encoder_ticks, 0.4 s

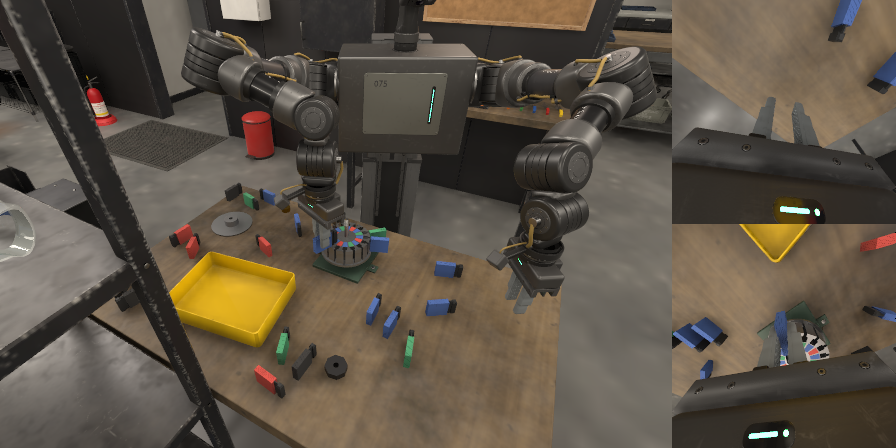R joints 114 26 -117 114 -67 13 43, 484 -191 114, 0 0 -100, -73 -68 -1, 11. L joints 109 16 -126 76 -64 24 -112, 620 208 93, 0 0 -100, -99 -14 0, 25. Torso joints 713. Base. Camera 1118 -101 641, -80 -7 -60, -8 100 -1
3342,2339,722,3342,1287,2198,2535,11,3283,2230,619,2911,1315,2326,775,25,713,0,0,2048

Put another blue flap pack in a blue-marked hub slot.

3349,2356,720,3354,1283,2200,2525,0,3284,2229,619,2912,1314,2326,776,25,713,0,0,2048
